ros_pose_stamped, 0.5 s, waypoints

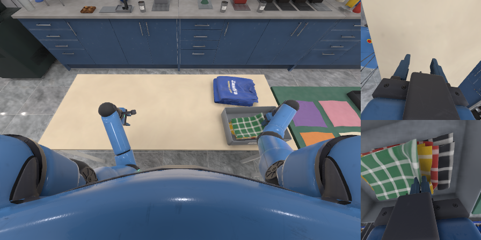R 480 -608 80, 0 3 -100, 3 -100 -3, 7. L 466 346 162, 27 0 -96, 96 -1 27, 55. Base. Head 0 62. Camera 95 0 863, 47 0 -88, 0 -100 0
right_pose: {position: {x: 0.4796, y: -0.6077, z: 0.0796}, orientation: {x: -1.000, y: -0.014, z: -0.001, w: 0.015}}
right_gripper: {position: 0.0075}
left_pose: {position: {x: 0.4663, y: 0.3463, z: 0.1624}, orientation: {x: 0.703, y: 0.698, z: 0.097, w: 0.098}}
left_gripper: {position: 0.0546}
base: {forward: 0.0000, left: 0.0000, turn_left: 0.000}
head: {pan: 0.002, tilt: 1.083}

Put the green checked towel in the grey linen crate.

right_pose: {position: {x: 0.4796, y: -0.6190, z: 0.0836}, orientation: {x: -1.000, y: -0.014, z: -0.001, w: -0.020}}
right_gripper: {position: 0.0405}
left_pose: {position: {x: 0.4663, y: 0.3464, z: 0.1624}, orientation: {x: 0.703, y: 0.698, z: 0.096, w: 0.098}}
